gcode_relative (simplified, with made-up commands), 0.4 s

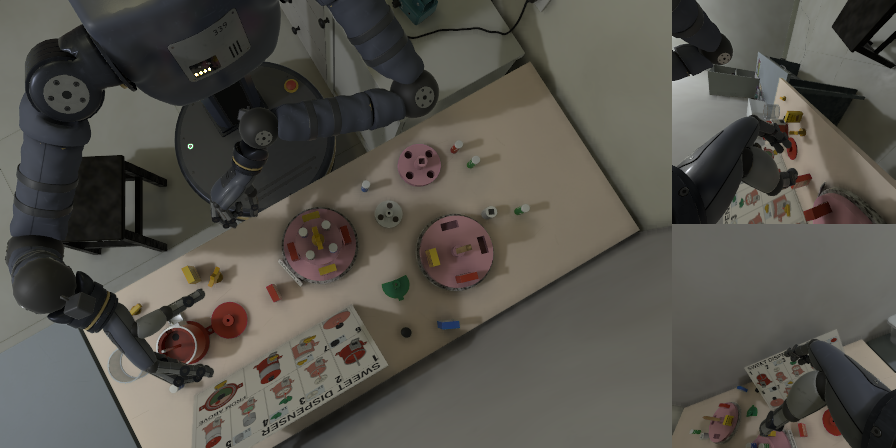R 518 -247 411, 30 79 -54, 87 -45 -18, 96, tips 15 -12 123, 21 106 124, 4 106 125, -13 107 122, -28 104 102. L 335 -123 135, 59 -11 -80, 18 98 0, 31, tips 15 -24 124, 24 -70 126, 6 -70 125, -10 -41 66, -21 -39 59. Camera 571 -38 1201, -11 7 -99, 53 85 0

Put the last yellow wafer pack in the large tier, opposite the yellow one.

T2 G91 G1 X-0.8 Y-93.4 Z-12.4 A0.1 B-0.1 C3.8 S31.2
